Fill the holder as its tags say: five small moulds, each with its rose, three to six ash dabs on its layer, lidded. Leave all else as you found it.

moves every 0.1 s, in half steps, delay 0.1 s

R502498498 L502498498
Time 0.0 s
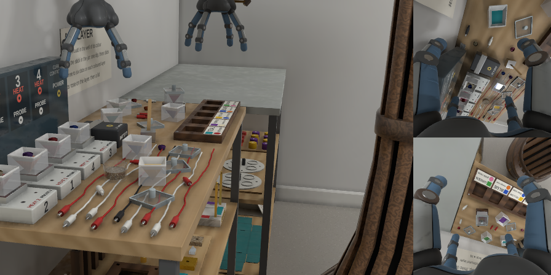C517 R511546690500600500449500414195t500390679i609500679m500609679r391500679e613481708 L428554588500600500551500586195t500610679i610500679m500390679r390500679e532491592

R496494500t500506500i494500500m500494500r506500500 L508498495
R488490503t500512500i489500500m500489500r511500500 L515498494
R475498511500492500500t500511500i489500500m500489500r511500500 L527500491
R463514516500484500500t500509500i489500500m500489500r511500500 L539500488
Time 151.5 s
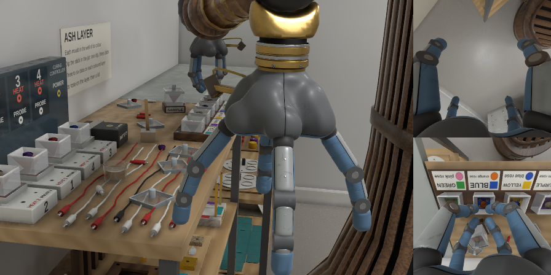C517 R504579673500600500418500443029t500476679i524500678m500524678r476500678e585466723 L522569393500600500503500600195t500610679i610500679m500390679r390500679e502510494

R420468547500498500500
R415478551500496500500
R415488551e437490491
R415494551500496502500
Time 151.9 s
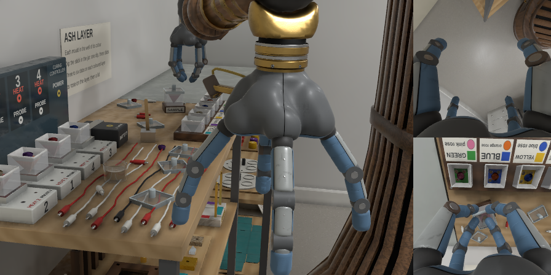C517 R486573684501600500419500441029t500476679i524500678m500524678r476500678e575461723 L521569393500600500503500600195t500610679i610500679m500390679r390500679e502510494

R415498553
R415504553502498502500
R415508551502496502500e429514475
R415516551e429514471
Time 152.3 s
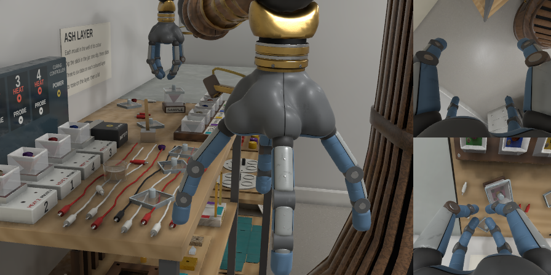C517 R466574696501600499421500439029t500476679i524500678m500524678r476500678e561462720 L522569393500600500503500600195t500610679i610500679m500390679r390500679e502510494

R417520551502496502500e426522466
R421528549e423532458
R424536546502498502500e420538450
R438544539e432536449
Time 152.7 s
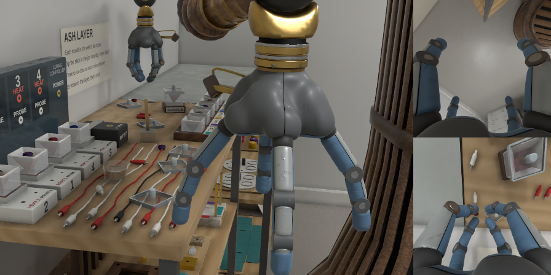C517 R447579708501600499423500437029t500476679i524500678m500524678r476500678e545466712 L521569393500600500503500600195t500610679i610500679m500390679r390500679e502510494

R455548529502498504500
R476540517
R493530507
R500516500
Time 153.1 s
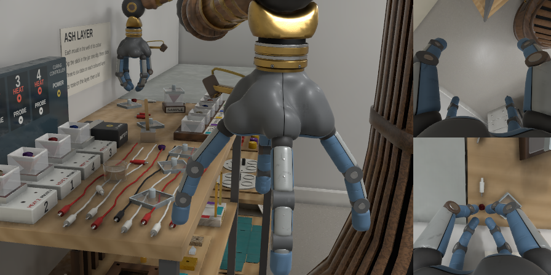C517 R438589713500600499423499436029t500476679i524500678m500524678r476500678e533474703 L521569393500600500503500600195t500610679i610500679m500390679r390500679e502510494

hold
R504498498502500500500
hold
R502500498
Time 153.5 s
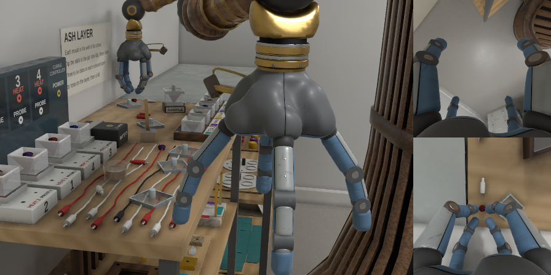C517 R438591714500600500423500436029t500476679i524500678m500524678r476500678e532476702 L522569393500600500503500600195t500610679i610500679m500390679r390500679e502510494

R502514498
R502530498
R502534498
R502528498t500502500i498500500m500498500r502500500
